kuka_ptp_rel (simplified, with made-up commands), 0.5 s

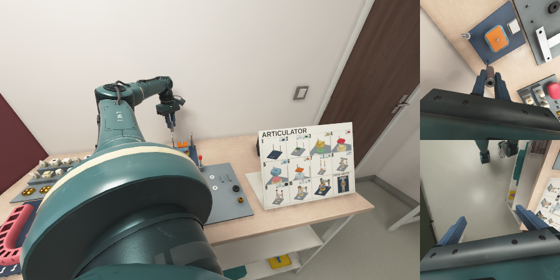R joints 137 37 -105 100 -51 98 -119, 389 -148 372, 0 0 -100, 0 100 0, 110. L joints 25 102 -37 50 106 -89 69, 235 764 181, 1 -1 -100, -90 -43 0, 19. Torso joints 424. Base. Head 60 32. Camera 74 77 513, 42 73 -53, 86 -50 0

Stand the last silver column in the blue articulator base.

L: PTP_REL {A1 0.78, A2 -5.46, A3 5.89, A4 -6.34, A5 -8.01, A6 -2.01, A7 -3.19}
L: GRIP(9.2)
